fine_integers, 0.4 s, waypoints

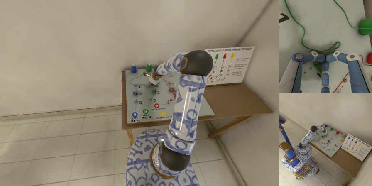R 627 -42 786, 45 2 -89, 47 -85 22, 5, tips 0 -10 132, 10 5 131, -9 5 132. Base. Head -6 51. Camera 15 142 1430, 62 -7 -78, -11 -99 0
62748,-4183,78567,28409,8049,6826,529,0,-1045,13190,959,515,13061,-929,513,13196,0,0,0,-1133,8974

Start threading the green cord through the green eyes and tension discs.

62690,-4185,78451,28412,8049,6822,302,0,-1129,13170,839,469,13133,-825,458,13146,13,0,0,-1115,8973
